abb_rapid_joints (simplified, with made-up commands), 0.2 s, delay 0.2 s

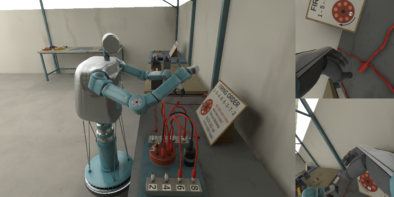R joints 77 32 -36 75 104 -53 35, 636 -99 394, -13 95 -27, 97 18 15, 29, tips 15 24 125, 21 69 125, 4 68 125. L joints 62 33 -53 91 28 -75 15, 632 230 77, 14 34 -93, -93 37 0, 30, tips 15 -25 124, 22 -69 126, 5 -70 126. Torso joints 267. Base. Camera 415 -1232 699, -4 91 -41, 100 3 -2
T_ROB_R: MoveAbsJ [77.5,31.8,-35.6,75.5,103.9,-53.3,34.7], v10, fine, tool0;
T_ROB_R: g_MoveTo 29.4;
T_ROB_R: Set_thumb [14.9,24.4,124.5];
T_ROB_R: Set_index [21.0,69.0,125.4];
T_ROB_R: Set_middle [4.3,68.5,124.9];
T_ROB_L: MoveAbsJ [62.3,33.4,-52.5,91.3,28.1,-74.9,15.2], v10, fine, tool0;
T_ROB_L: g_MoveTo 29.8;
T_ROB_L: Set_thumb [15.0,-24.6,124.0];
T_ROB_L: Set_index [21.7,-69.1,125.6];
T_ROB_L: Set_middle [4.5,-69.6,125.7];
Set_torso [267.1];
Set_base [0.0,0.0,0.0];

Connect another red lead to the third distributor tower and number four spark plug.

T_ROB_R: g_MoveTo 29.8;
T_ROB_R: Set_thumb [15.3,24.2,123.8];
T_ROB_L: MoveAbsJ [60.8,33.2,-52.8,90.5,27.1,-73.4,15.8], v80, fine, tool0;
T_ROB_L: g_MoveTo 29.1;
T_ROB_L: Set_thumb [14.8,-24.7,124.0];
T_ROB_L: Set_index [21.6,-69.8,124.9];
T_ROB_L: Set_middle [4.6,-69.5,125.7];
Set_base [0.1,-0.2,0.0];
